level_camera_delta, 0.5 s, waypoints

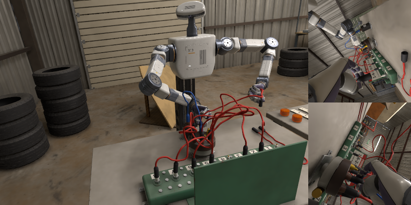R 197 528 956, -44 18 -88, 88 -10 -46, 11, tips 8 36 123, 20 62 126, 6 63 126, -10 43 56, -22 42 51. L 572 488 1111, 2 21 -98, 99 12 5, 12, tips 13 -33 124, 24 -59 125, 6 -60 125, -10 -43 55, -22 -42 51. Base. Camera 674, -3 37 93, 100 9 0

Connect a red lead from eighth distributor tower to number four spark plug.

R498502498501500501489t513541476i499472488m499476487r500500500l500500500 L498500499500500500488t506474490i498511496m500513494r500501500l500500500 B500499500
